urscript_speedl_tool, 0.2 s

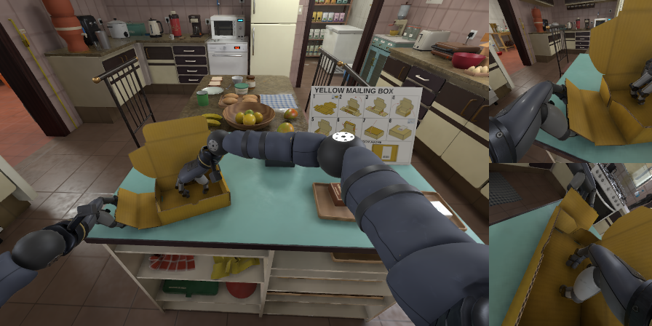R -168 517 468, 1 99 12, -99 3 -13, 43, tips 15 17 124, 23 74 125, 6 77 125, -10 40 66, -21 39 60. L -361 506 371, 42 79 44, 54 17 -82, 50, tips 15 -14 124, 24 -79 125, 6 -80 125, -10 -40 66, -21 -39 60. Base. Head -19 40. Camera 536, 0 64 77, 100 0 0

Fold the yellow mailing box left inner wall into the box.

speedl(in_tool([0.000, 0.000, 0.000, 0.00, 0.00, 0.00]), a=5) # right
rq_move(115) # right
set_thumb([0.000, 0.000, 0.000]) # right
set_index([0.000, 0.006, -0.001]) # right
set_middle([0.000, 0.000, 0.000]) # right
set_ring([0.000, 0.000, 0.000]) # right
set_little([0.000, 0.000, 0.000]) # right
speedl(in_tool([0.045, 0.017, 0.045, 0.00, 0.00, 0.00]), a=5) # left
rq_move(121) # left
set_thumb([0.000, 0.000, 0.000]) # left
set_index([0.000, 0.000, 0.000]) # left
set_middle([0.000, 0.000, 0.000]) # left
set_ring([0.000, 0.000, 0.000]) # left
set_little([0.000, 0.000, 0.000]) # left
set_base([0.000, 0.000, 0.00])
set_head([0.00, 0.00])
